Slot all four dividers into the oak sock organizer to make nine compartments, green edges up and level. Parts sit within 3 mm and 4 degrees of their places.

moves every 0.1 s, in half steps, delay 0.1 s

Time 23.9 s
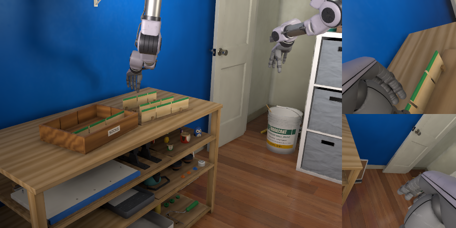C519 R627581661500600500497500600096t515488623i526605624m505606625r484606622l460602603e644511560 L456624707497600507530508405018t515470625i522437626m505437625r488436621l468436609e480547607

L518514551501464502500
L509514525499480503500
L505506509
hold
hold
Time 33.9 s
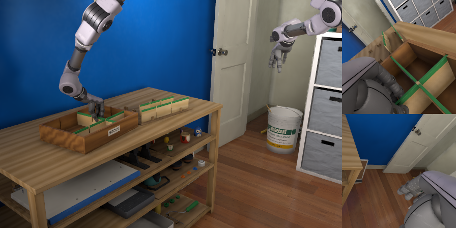C519 R627581661500600500497500600096t515488623i526605624m505606625r484606622l460602603e644511560 L418636622509599506434510425003t515462624i521443626m505445624r489449621l471449610e430521587

L512444530500492500500t500506500i501494499m500494501r499491500
L523458560500484500500i500499500r499493500l499495499
L531476588501476502500l499496500
L539490606501472502500
L539498611501468502500
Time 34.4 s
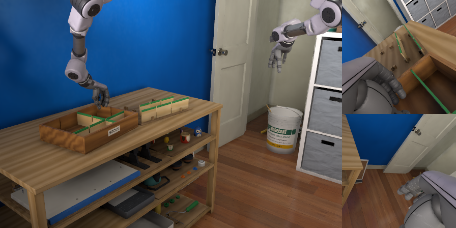C519 R627581661500600500497500600096t515488623i526605624m505606625r484606622l460602603e644511560 L422624634507600506443509418018t515470624i522436625m505437625r488437621l469437609e423508579

L535500604501466502500
L529500589501466502500
L529500584501466502500
L526502579502462504500
L523502574502460504500
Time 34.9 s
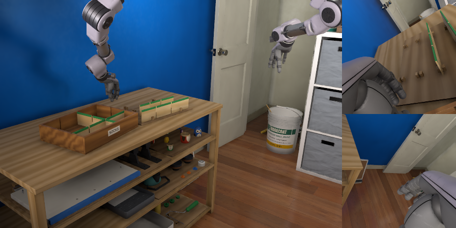C519 R627581661500600500497500600096t515488623i526605624m505606625r484606622l460602603e644511560 L431623661505600507471508405018t515470624i522436625m505437625r488437621l468435610e436521578

L525502568501460502500
L525504573499454503500
L526506574497448504500
L526506574499444503500
L529504580499438503500
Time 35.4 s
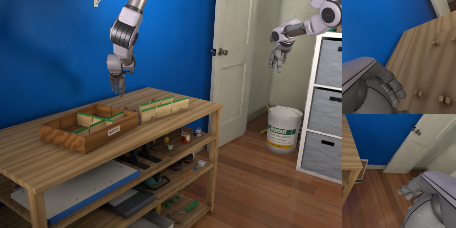C519 R627581661500600500497500600096t515488623i526605624m505606625r484606622l460602603e644511560 L438623681500600508512508401018t515470624i522436626m505437625r488437621l468435610e459538585

L532506589496430502500
L530506586496432502500
L525508577499438503500
L521514557499452503500
L515518542498466501500
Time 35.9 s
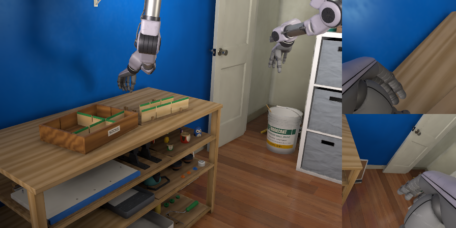C519 R627581661500600500497500600096t515488623i526605624m505606625r484606622l460602603e644511560 L445624704495600505566508425018t515470624i522436625m505437625r488437621l468435610e479547609

L506514520500482500500
hold
L501502497
hold
B499500499
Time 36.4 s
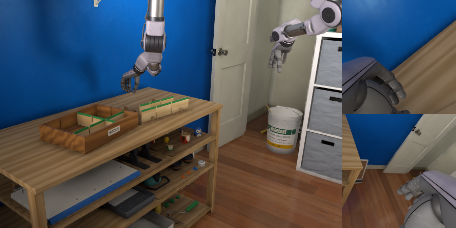C519 R627581661500600500497500600096t515488623i526605624m505606625r484606622l460602603e644511560 L447627709494600504577508437018t515470624i522436625m505437625r488437621l468435610e483547618

B492499492
B478496478
B463494463
B452493451
B446493445
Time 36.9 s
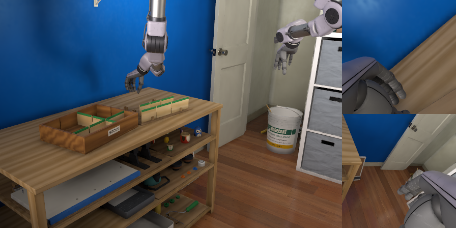C519 R632581647500600500503500600096t515488623i526605624m505606625r484606622l460602603e643511545 L455626707494600505573508432018t515470624i522436626m505437625r488437621l468435610e486547614

B445493444
B449493449
B458494457
B473496472
B487498486
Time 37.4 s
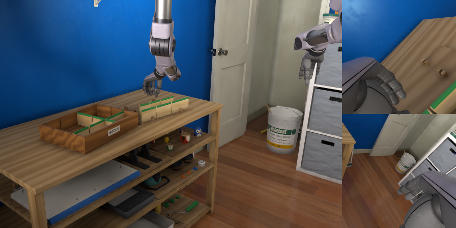C519 R642581600500600500522500597096t515488623i526605624m505606625r484606622l460602603e633510499 L481627693495600505558508419018t515470624i522436625m505437625r488437621l468435610e492547597

hold
hold
hold
hold
hold
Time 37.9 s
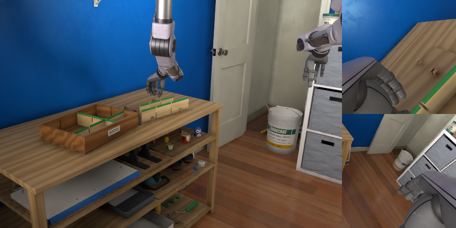C519 R643581596500600500525500597096t515488623i526605624m505606625r484606622l460602603e631511494 L483627692495600506556508418018t515470624i522436625m505437625r488437621l468435610e493547595

L504516501
L506534503500502500500
L506542503
L501540501t500499500i500502500m500502500r500501500l501503500
L500532500t500496500i499505500m500505500r500505500l501506500
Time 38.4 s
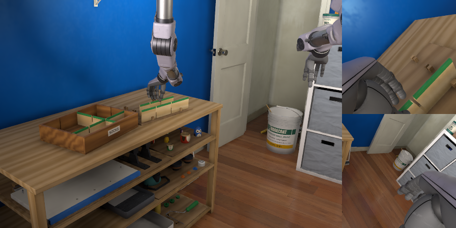C519 R643581596500600500525500597096t515488623i526605624m505606625r484606622l460602603e631511494 L484634693495600506555508417018t515470624i522436626m505437625r488437621l468435610e494547599

L500524500i499506500l501506500
Li499506500m500505500r500505500l501507500
L500502500t500497501i499506500m500505500r500505500l501507499
Li499506500m500505500r500505500l501506499
Lt500496500i499506499m500505500r500505500
